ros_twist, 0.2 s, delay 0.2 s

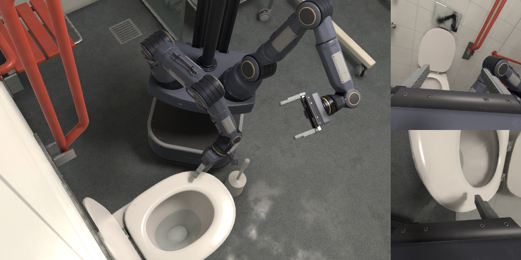R 420 58 450, 59 -42 -68, 56 -40 73, 78. L 356 305 907, 53 -84 -7, -80 -53 28, 110. Camera 1045 0 2041, -46 0 -89, -16 98 9

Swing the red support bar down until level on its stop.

right_twist: {linear: {x: -0.029, y: 0.021, z: 0.004}, angular: {x: 0.00, y: 0.00, z: 0.00}}
right_gripper: {position: 0.078}
left_twist: {linear: {x: 0.000, y: 0.000, z: 0.000}, angular: {x: 0.00, y: 0.00, z: 0.00}}
left_gripper: {position: 0.110}
